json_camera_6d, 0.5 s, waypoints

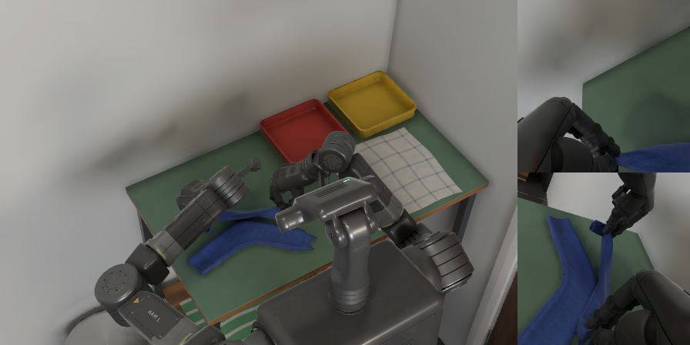R 64 81 1922, 1 65 76, -99 -11 10, 0, tips 14 38 125, 24 48 125, 6 50 126, -10 43 56, -22 42 51. L -130 96 1912, 1 65 76, 72 52 -46, 0, tips 15 -39 125, 25 -48 125, 6 -48 125, -11 -43 56, -22 -42 51. Base. Camera 1588, -1 -65 -76
{"right": {"position": [0.064, 0.081, 1.922], "rotation": [-0.153, 0.753, -0.640, -0.988, -0.113, 0.103], "gripper": 0.000, "thumb": [0.014, 0.038, 0.125], "index": [0.024, 0.048, 0.125], "middle": [0.006, 0.050, 0.126], "ring": [-0.010, 0.043, 0.056], "little": [-0.022, 0.042, 0.051]}, "left": {"position": [-0.130, 0.096, 1.912], "rotation": [0.690, -0.551, 0.469, 0.724, 0.519, -0.455], "gripper": 0.000, "thumb": [0.015, -0.039, 0.125], "index": [0.025, -0.048, 0.125], "middle": [0.006, -0.048, 0.125], "ring": [-0.011, -0.043, 0.056], "little": [-0.022, -0.042, 0.051]}, "base": [0.000, 0.000, 0.000]}

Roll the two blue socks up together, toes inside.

{"right": {"position": [0.090, 0.138, 1.921], "rotation": [-0.155, 0.752, -0.641, -0.988, -0.117, 0.101], "gripper": 0.000, "thumb": [0.021, 0.083, 0.099], "index": [0.016, 0.028, 0.114], "middle": [0.004, 0.028, 0.112], "ring": [-0.010, 0.043, 0.056], "little": [-0.022, 0.042, 0.051]}, "left": {"position": [-0.104, 0.154, 1.909], "rotation": [0.690, -0.554, 0.466, 0.724, 0.525, -0.448], "gripper": 0.000, "thumb": [0.021, -0.083, 0.098], "index": [0.016, -0.027, 0.114], "middle": [0.004, -0.028, 0.111], "ring": [-0.011, -0.043, 0.056], "little": [-0.021, -0.041, 0.052]}, "base": [0.000, 0.000, 0.000]}
